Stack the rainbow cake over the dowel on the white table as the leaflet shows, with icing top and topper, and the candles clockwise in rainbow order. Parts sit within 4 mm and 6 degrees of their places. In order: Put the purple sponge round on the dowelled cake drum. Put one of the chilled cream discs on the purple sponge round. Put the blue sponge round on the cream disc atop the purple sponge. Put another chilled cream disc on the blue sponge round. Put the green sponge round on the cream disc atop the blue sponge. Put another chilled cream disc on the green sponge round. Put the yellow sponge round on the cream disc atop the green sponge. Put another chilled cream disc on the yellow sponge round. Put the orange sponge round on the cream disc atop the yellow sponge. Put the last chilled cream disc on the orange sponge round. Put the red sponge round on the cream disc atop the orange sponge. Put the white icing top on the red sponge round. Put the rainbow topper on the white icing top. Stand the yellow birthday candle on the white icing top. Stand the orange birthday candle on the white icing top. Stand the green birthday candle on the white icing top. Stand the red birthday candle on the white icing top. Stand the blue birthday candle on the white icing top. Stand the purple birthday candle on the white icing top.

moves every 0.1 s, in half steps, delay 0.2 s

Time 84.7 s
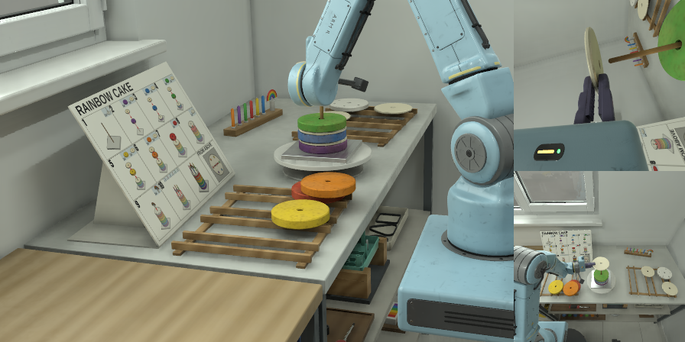C518 R532582664515505599499600495007e564509601

R500538500496500501500
R502554501494500500500e478526532
R500568500493500502500e470538542
R497574501493500502500e465542543
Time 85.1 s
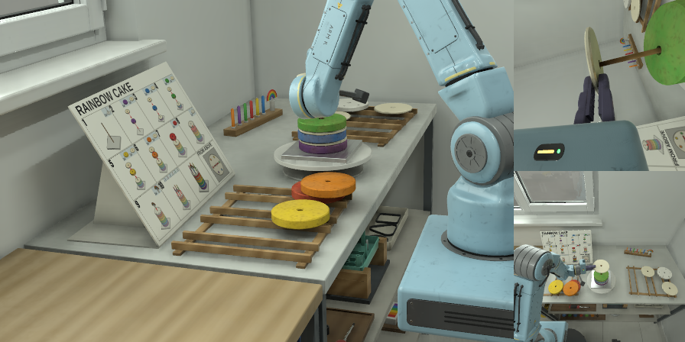C518 R533593665515508599499600492007e560513606

R500566500493500502500
R500554500494500500500
R500536500496500501500
R500522500497500501511
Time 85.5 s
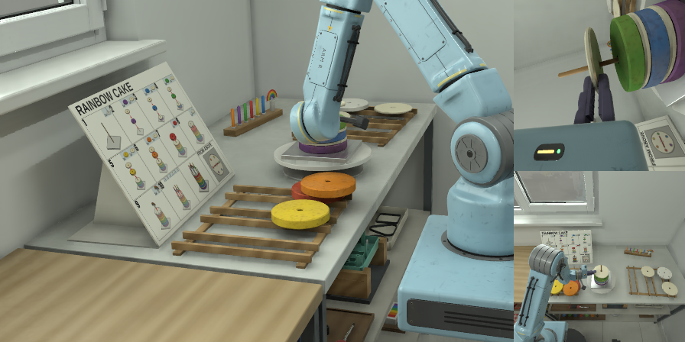C518 R532606665515513598499599487007e553522613

R500510500
hold
R500500500
hold
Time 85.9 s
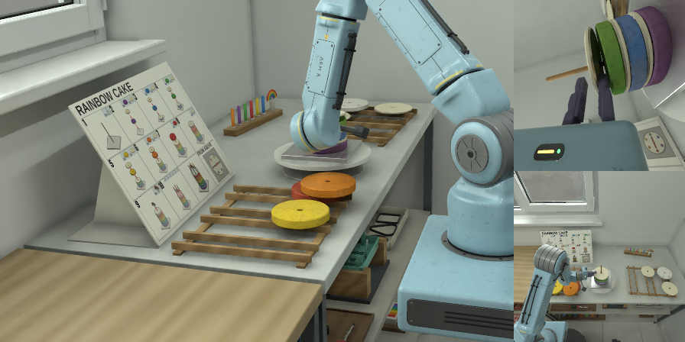C518 R532608665515513598498599487018e551524615

hold
hold
R499500491494500500500
R498500482487500502500
R496498471484500503500
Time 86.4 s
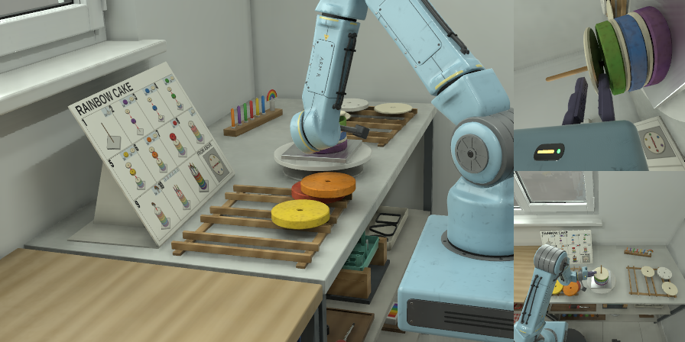C518 R532608664515515598498599485018e552523614

R495498462482500502500e519476482
R494490453480500501500e527470474
R492482450480500503515e532462465
R483484436480494501500e519466458
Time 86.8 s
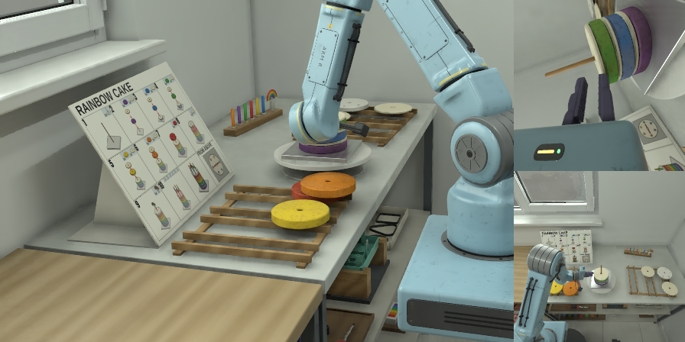C518 R531606654514530594496595470018e556517610

R472496424484488498500e502476460
R459510407485484495500e482490462
R450520392487480495500e466500464
R447526389489476494500e454508468
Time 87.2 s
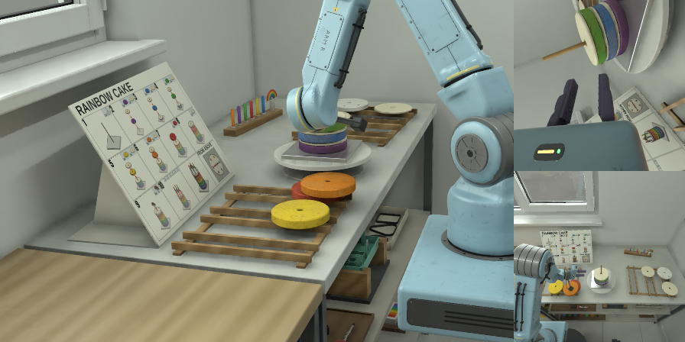C518 R525606639507541591500591459033e557512601

R447532387489472494500e445516469
R449536388489472494500e439520467
R454536387492472493500e438524465
R457534384493470495500e438526459
